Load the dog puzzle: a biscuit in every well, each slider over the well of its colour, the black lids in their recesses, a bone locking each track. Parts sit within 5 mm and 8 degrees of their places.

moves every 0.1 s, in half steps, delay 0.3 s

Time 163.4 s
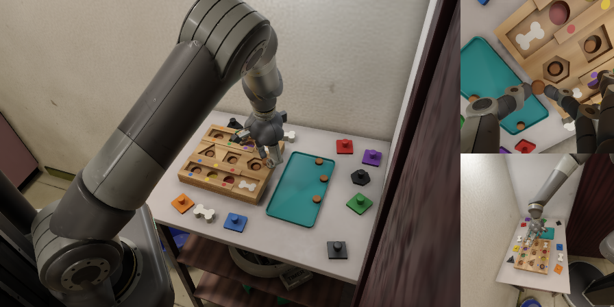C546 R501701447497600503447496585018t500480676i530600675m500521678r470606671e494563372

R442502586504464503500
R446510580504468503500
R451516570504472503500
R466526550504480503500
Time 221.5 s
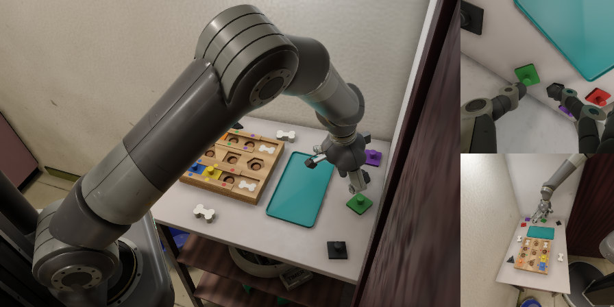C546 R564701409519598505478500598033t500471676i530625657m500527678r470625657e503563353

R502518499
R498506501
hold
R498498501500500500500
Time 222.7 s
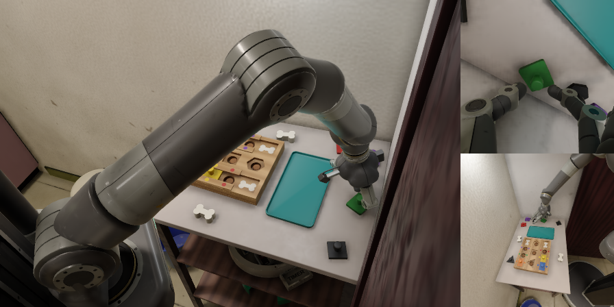C546 R568713408520598504481500598033t500471676i530625657m500527678r470625657e508572357

hold
hold
R500500500t500505500m500495500
R500502500t500512500m500488500
Rt500505499i500498502m500494498r500498501
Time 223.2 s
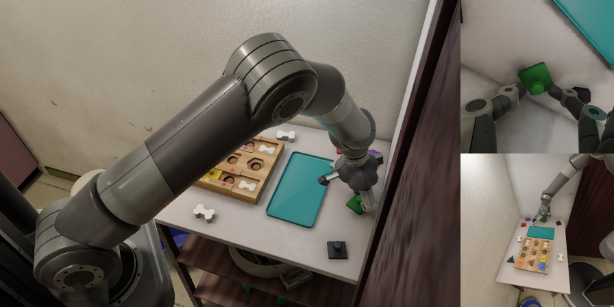C546 R568714408520598504481500598033t500471676i530625657m500527678r470625657e508572357

Rt500503500i500499500m500497500r500499500
R500498500t500502499m500497499
R500494500t500508498i500498502m500488497r500498502
R498484501500502500500t500513495i500497503m500480492r500496504
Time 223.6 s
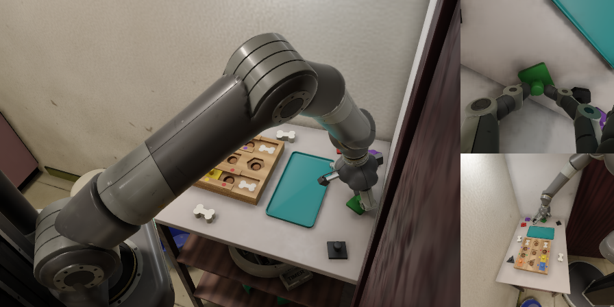C546 R568714408520598504481500598020t500477676i530625657m500520678r470623658e508573358

R494472506500504500500t500515494i500494505m500478491r500493506
R478456519500510500500i500491507r500492506
R460446535500520500500i500491506r500492506
R445454553500528500500i500493505r500492506
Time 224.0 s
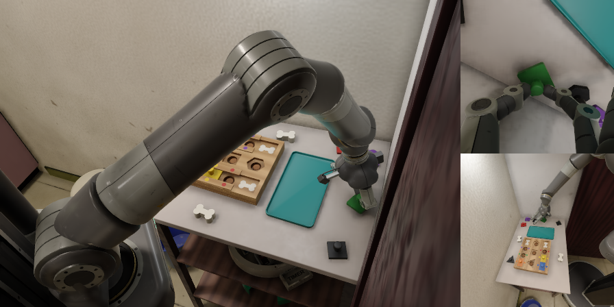C546 R567710408521598504482500598016t500479675i530619662m500518678r470620661e507570357

R433474561498534501500i500495503r500492505e460480552
R431488565498538501500i500493504r500492505e461490558
R430496563500538500500i500494503r500492505
R430498563500536500500i500494503r500492505
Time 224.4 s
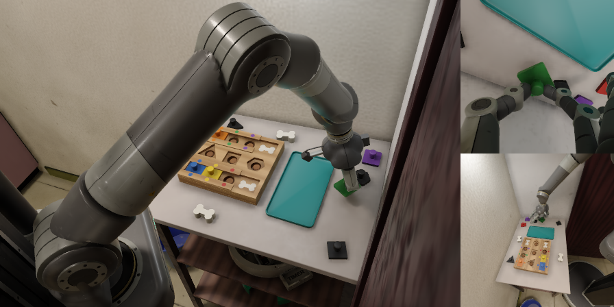C546 R556701419521598500503500600015t500479675i530609669m500518678r470611668e498563366

R431498565498536501500i500494503r500492504
R432498564500536500500i500494503r500492504
R431498562500534500500
R431496562500536500500i500495502r500496502
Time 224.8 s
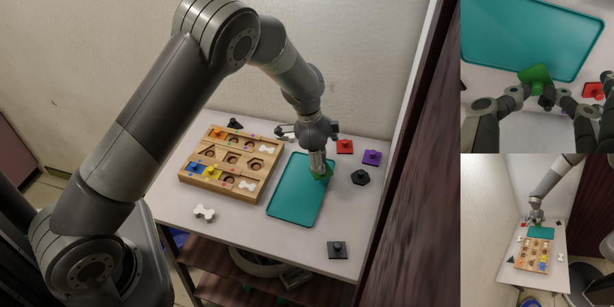C546 R538700435519598493535500594015t500479675i530601674m500518678r470600674e488563379

R431498565501536502500
R431500565500536500500
R431500562500536500500
R434504559500532500500
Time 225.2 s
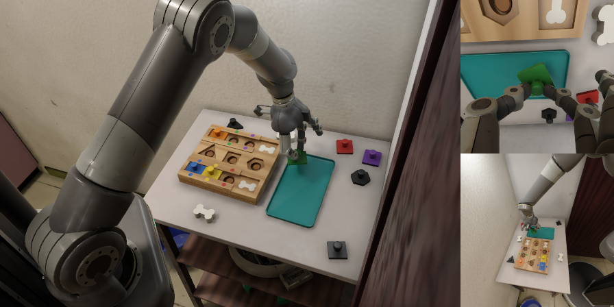C546 R524700448517598488557500582015t500479675i530596676m500518678r470595676e480565390

R445508553500528500500
R462512534501520502500
R478514519501512502500
R490510507
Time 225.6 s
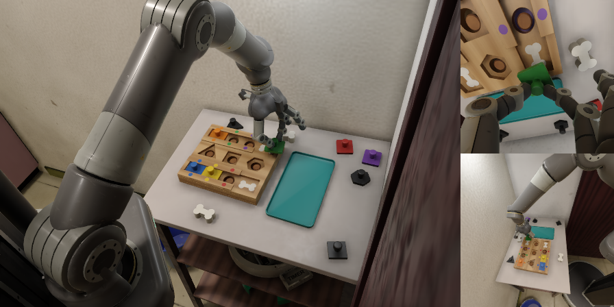C546 R509701462513598484578500563015t500479675i530595676m500518678r470595676e472571400

R497502504502500499500
R500500500502500499500
hold
hold
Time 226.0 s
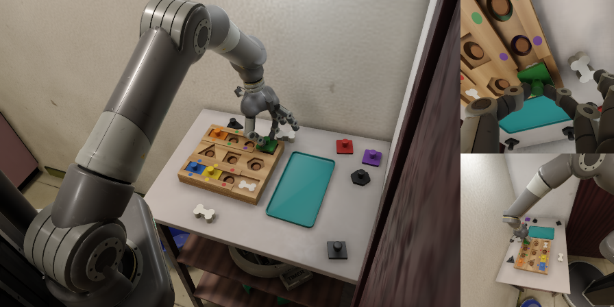C546 R507703463513598484580500560015t500479675i530595676m500518678r470595676e471573403

R500502500502502499500
R500506500501504497500
R500514500501502497500
R500520500
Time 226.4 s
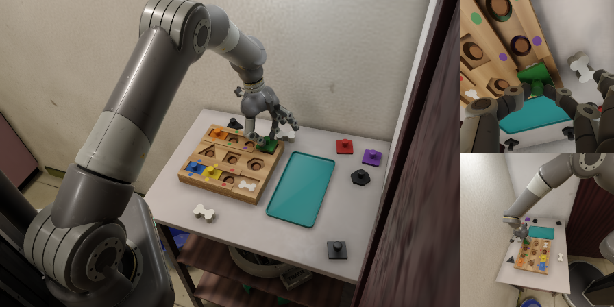C546 R507703463513598484580499560015t500479675i530595676m500518678r470595676e471573402

R501518497
R499516498
R496514502
R493512504m500482494
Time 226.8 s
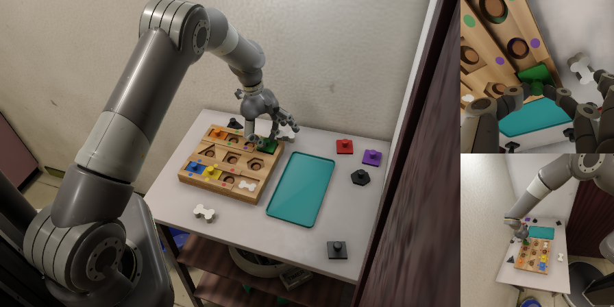C546 R507706463514598485581497559015t500478675i530595676m500517676r470595676e470574403

R484510509
R480510509498500501500
R481510508
hold
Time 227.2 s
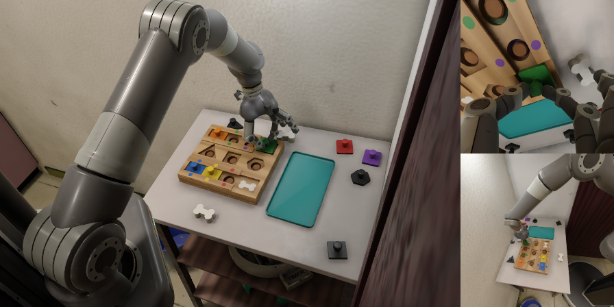C546 R506706464514598485581497559016t500477676i530595676m500516676r470595676e470575404

Rm500481493
R486510508
R488510507
R499510503
R510510497
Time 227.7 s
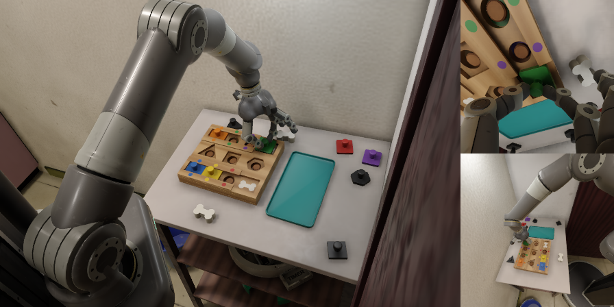C546 R505706464515598485581497558016t500477676i530595676m500517676r470595676e469575404

R511508496
R510504497
R505498497
R503492496
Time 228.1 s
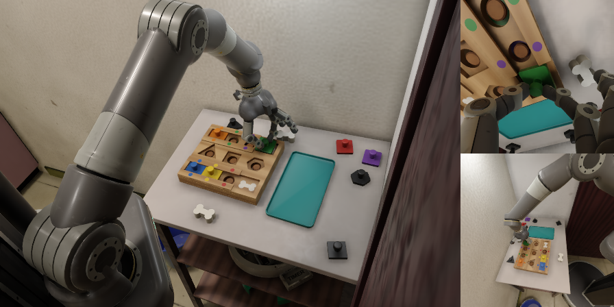C546 R506706464514598485581497559016t500477676i530595676m500516676r470595676e470575404

R501484497
R501480497
R500486500t500514495m500478491
hold
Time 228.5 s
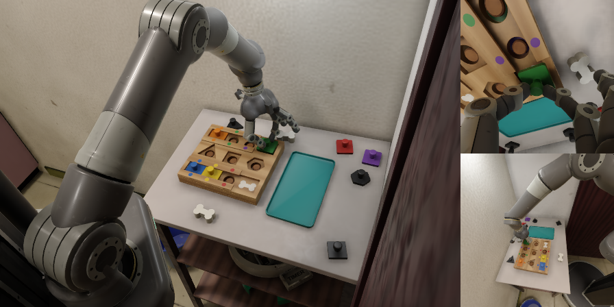C546 R507704463514598485581498559016t500479675i530595676m500518677r470595676e470573403

R498500501
hold
hold
hold
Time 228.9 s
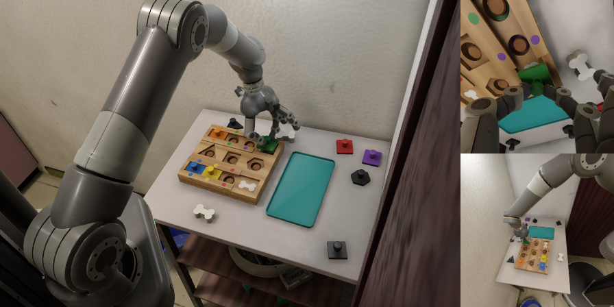C546 R507703463514598484581498559016t500479675i530595676m500518677r470595676e470573402

R501502502496496502500
R499508503492492502500
R498516501494494501500
R498522501
R500518500
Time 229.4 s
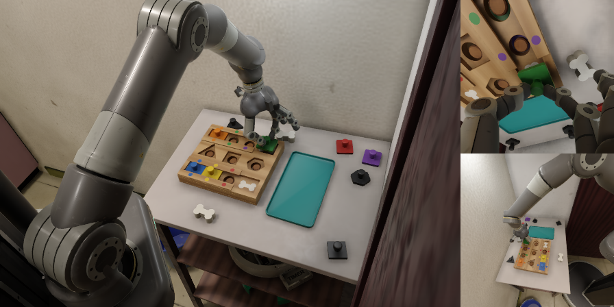C546 R507703463513597482579500561016t500479675i530595676m500518677r470595676e470575404

R501514502
R497512504
R493502504
R486502508
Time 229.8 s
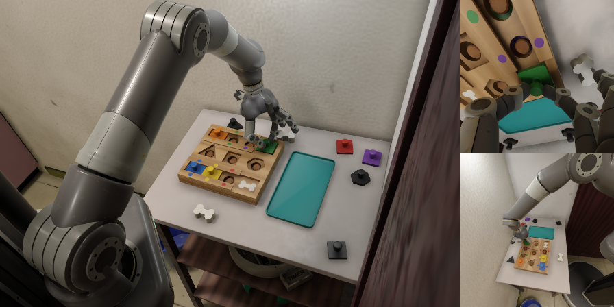C546 R507707463513597481579501562015t500478675i530595676m500517677r470595676e470577405

R481502511
R486502508
R495502503
hold
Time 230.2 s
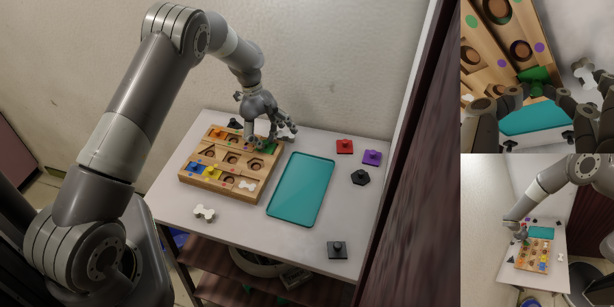C546 R505707464513597481579501562015t500478675i530595676m500517677r470595676e469578406

hold
R491502505
R481502511
R462502518
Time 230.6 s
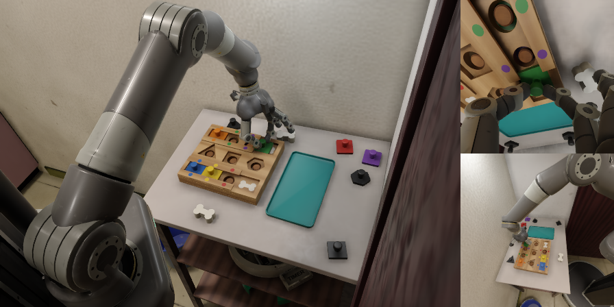C546 R504707465513597481579501562015t500478675i530595676m500517677r470595676e468578406

R445502528501500502500
R426504536t500512496m500477490
R428504535e475510516
R437504530501500502500e478510514
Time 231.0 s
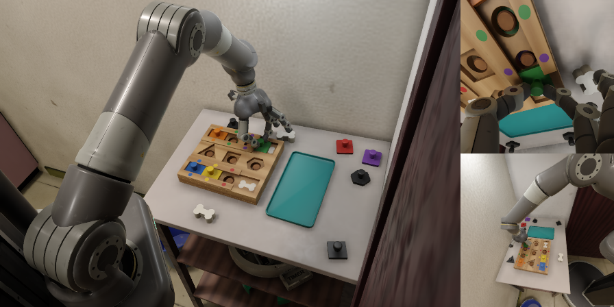C546 R498707467513597481579501562015t500479675i530595676m500518678r470595676e465578408

R448504526
R462504518
R474504512
R488504507
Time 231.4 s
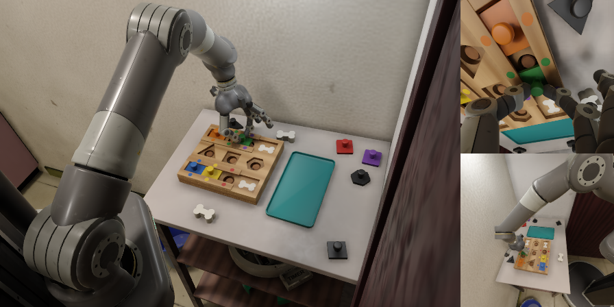C546 R485707474513597481579502562015t500479675i530595676m500518678r470595676e459579411

hold
hold
R495502503
R492502502
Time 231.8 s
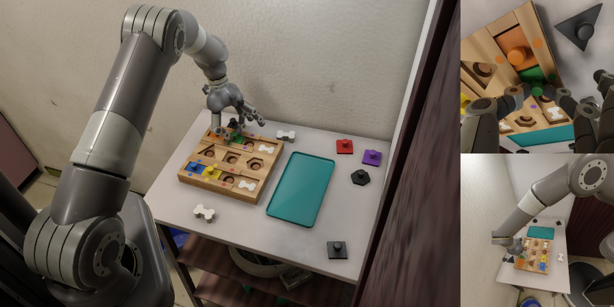C546 R480707476513597481579502562015t500479675i530595676m500518678r470595676e458580412

R492502502501502502500m500476489
R491500500
hold
hold
hold
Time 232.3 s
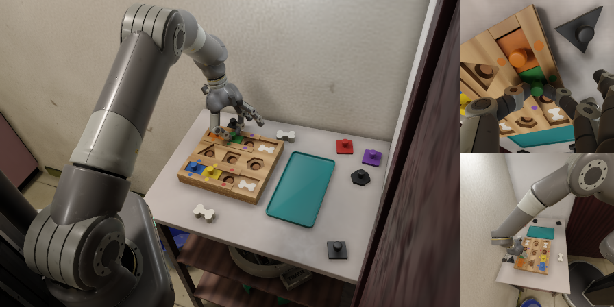C546 R479707476512598481579502561015t500479675i530595676m500518678r470595676e458580412

R497502499t500506498m500488495
Rt500501500m500499500
Rt500498500m500501500
R499498498t500497500m500502500
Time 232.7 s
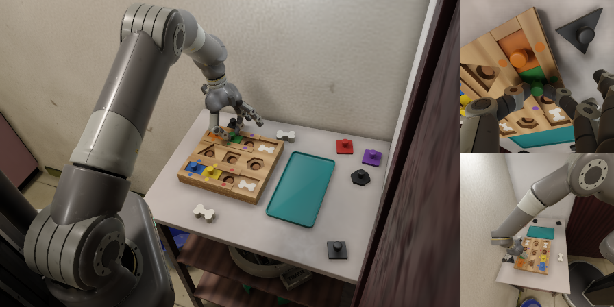C546 R479707476512598481579502561016t500479675i530595676m500518678r470595676e458580412

R504488495500496500500t500495500m500503499
R512478493501490502500t500492500i500508496m500507499r500508496
R524474485503482501500i500517491m500507500r500517491
R536478478502472499500t500496500i500517491r500520488
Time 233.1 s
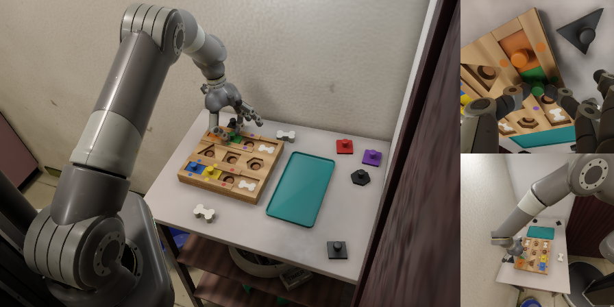C546 R479706476512598481578502562021t500476675i530595676m500521678r470595676e458579411

R541486475500468500500i500516490r500516490
R543492474501466502500i500514489r500514489
R545496473501464502500i500511491r500510492
R546498475500464500500i500508493r500507494
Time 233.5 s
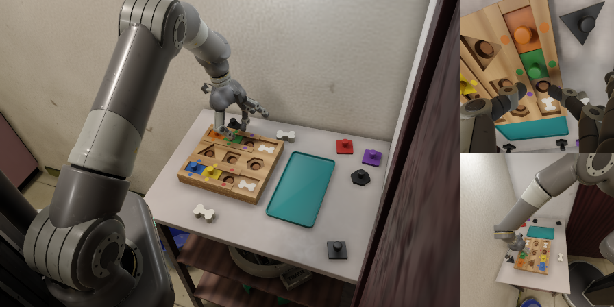C546 R486702472515598485565502576033t500471675i530612667m500527678r470614666e461572406

R545498478500466500500r500504497
R546500480501466502500
R549500478501466502500i500501499
R550500479501466502500
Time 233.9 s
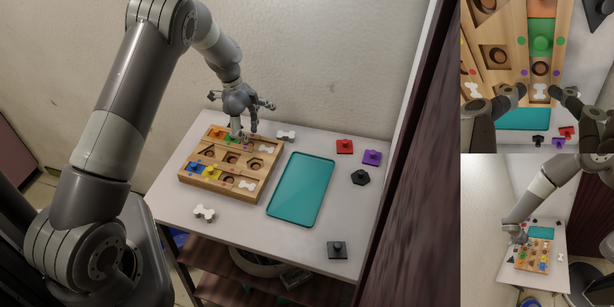C546 R496701467517598490541502591033t500471675i530623658m500527678r470624658e467568401

R549500482501466502500
R551500486501466502500
R554500486501464502500
R557500487500464500500
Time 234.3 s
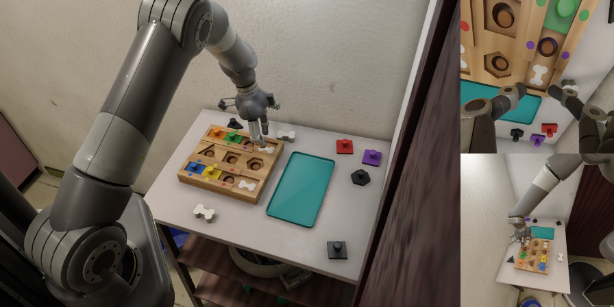C546 R509701462518598497511501599033t500471675i530624657m500527678r470625657e475567395

R556498490500466500500
R557500492501466502500
R559500495501466502500
R562500496501466502500
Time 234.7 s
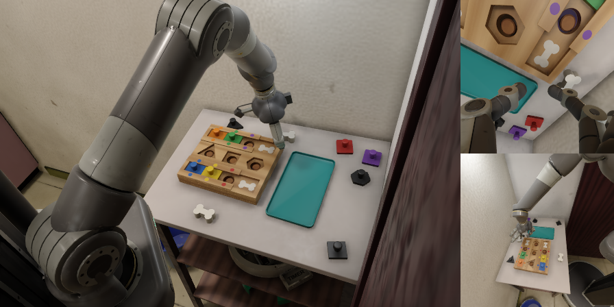C546 R520701460518598501487502599033t500471675i530624657m500527678r470625657e483568389

R562500501501464502500
R562500501501464502500
R564500501500466500500
R565500503500466500500
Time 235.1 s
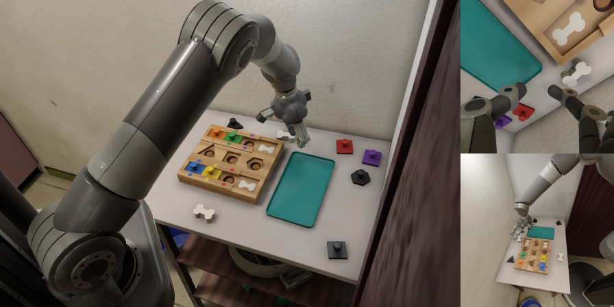C546 R533701460515599506460501592033t500471675i530624657m500527678r470625657e493572383

R565500506501466502500
R566500505501466502500
R569504506500464500500
R568508508500464500500
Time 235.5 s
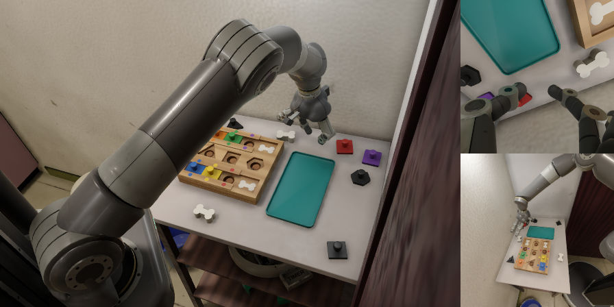C546 R547701461512599509437500578033t500471675i530624657m500527678r470625657e501581379

R567514509500466500500
R560520510500470500500
R541526508500478500500
R520526503500488500500
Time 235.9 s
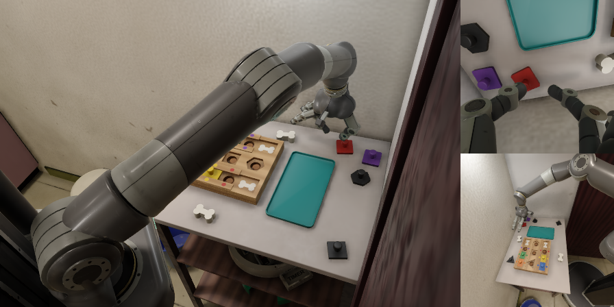C546 R564703462507599512417500555033t500471675i530624657m500527678r470625657e507595379

R509516500
R504504500501500497500
R500500500
hold
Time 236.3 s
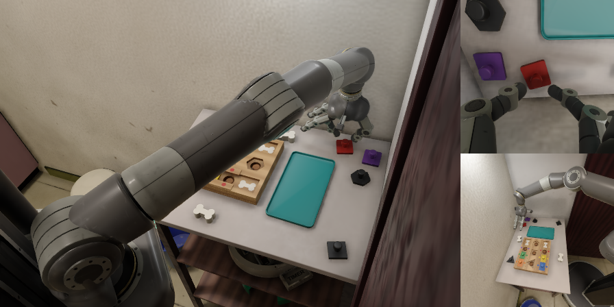C546 R569708463506599512413499548033t500471675i530624657m500527678r470625657e508605382

R500502500
R500514500
R500526500
R500526500
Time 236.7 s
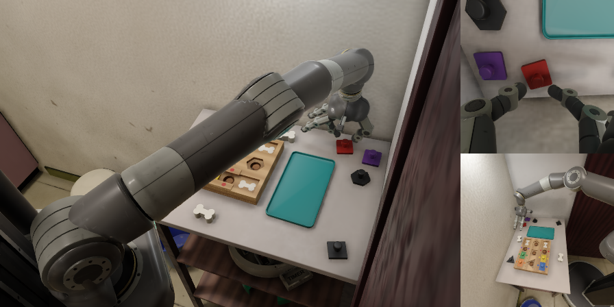C546 R569708463507599512413500548033t500471675i530624657m500527678r470625657e508605382

R500518500
R500508500
hold
hold
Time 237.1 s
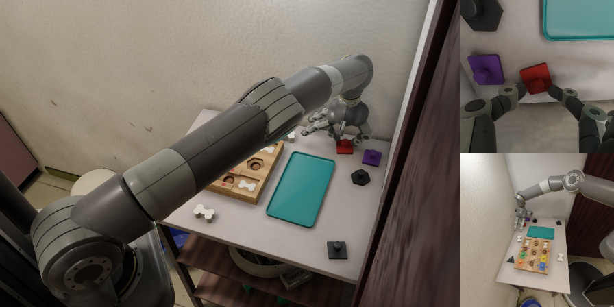C546 R569713463507599512413500549033t500471675i530624657m500527678r470625657e508608382

R500500500
Rt500503500m500496500
Rt500511500m500489500
R500502500m500488500
Rt500501500m500498500
Rt500504498i500497503m500492497r500498502
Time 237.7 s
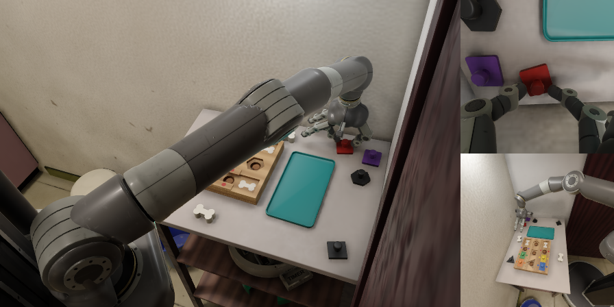C546 R569713463507599512413500548028t500473676i530624657m500524678r470625657e508609382

R500500500t500509496i500495505m500484493r500495505
R500496500t500514495i500493506m500479491r500491508
R499484498i500492506m500481492r500491507
R494470497500498500500i500492506r500492506
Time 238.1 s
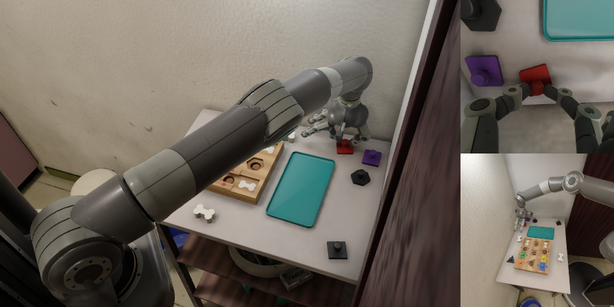C546 R569714463507599512413500548017t500478675i530623659m500518677r470623659e508609383

R475452488500488500500i500492506r500492506
R454442477500478500500i500492505r500492505e512418455
R434452467500470500500i500492505r500492505e509414445
R424472464499466503500i500492505
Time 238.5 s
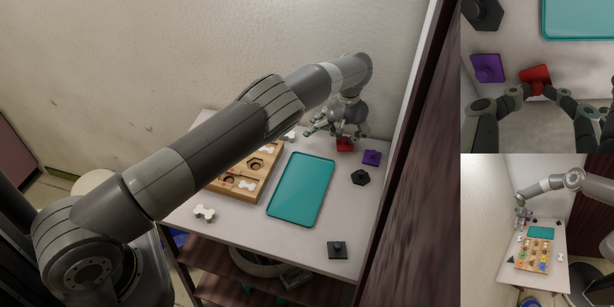C546 R565706462506599513410500543016t500479675i530612667m500518677r470612668e508601380

R419488464499464503500i500492505r500494503
R419496464498462501500i500492505r500494503
R420498462498462501500
R421498463499464503500r500494503
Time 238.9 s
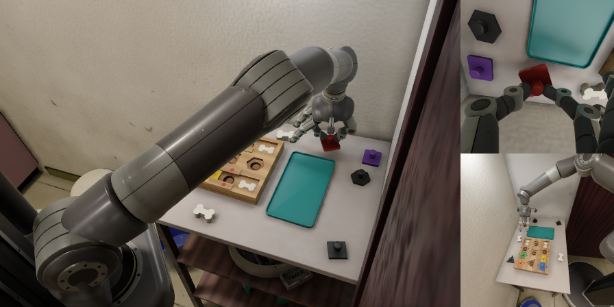C546 R550700455503599514402500521016t500479675i530604672m500518677r470605672e509584368

R421498463499464503500
R421498463499462503500
R418498463499462503500i500500499r500497501
R419498464501464502500
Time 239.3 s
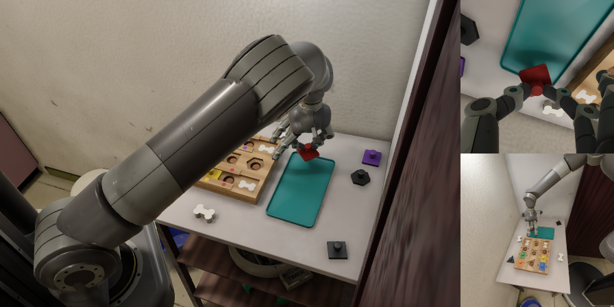C546 R530700446499599514401500488016t500479675i530598675m500518677r470597675e507574361

R422498465500464500500
R419498464498464501500t500513495i500497501
R421498463498464501500
R424500464499464503500e495484482
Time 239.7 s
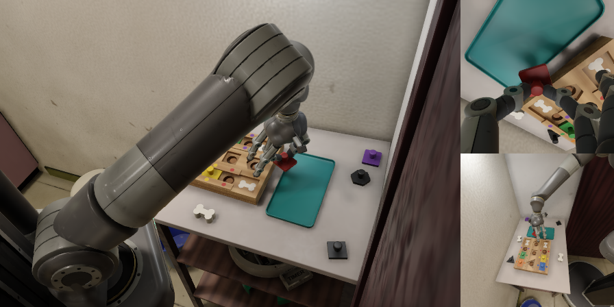C546 R514699438496599513407501464016t500479675i530598675m500518677r470595676e505566355

R425504466499466503500e497490486
R434508470500468500500e496492493
R453512480498478501500e498498501
R473516488498488501500
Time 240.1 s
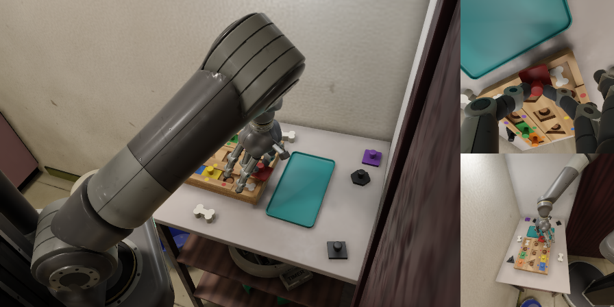C546 R496700430492599511420500439015t500479675i530595676m500518677r470595676e503562352

R490512494
hold
hold
hold
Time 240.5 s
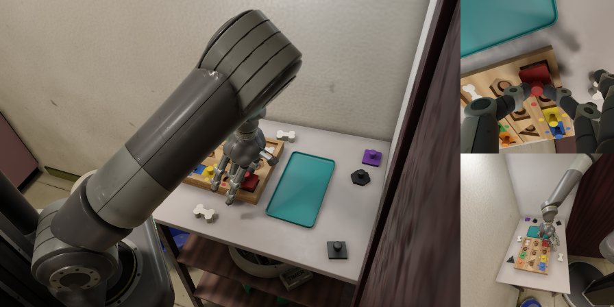C546 R489702427491599510428500431015t500479675i530595676m500518677r470595676e502562353

R500504500
R498508501
R498514501
R500518500
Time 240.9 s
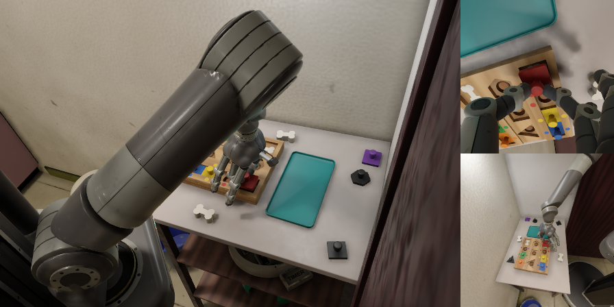C546 R489703427491599510428500431015t500479675i530595676m500518677r470595676e502562353

R500516500
R500512500
R498506501
R493502504
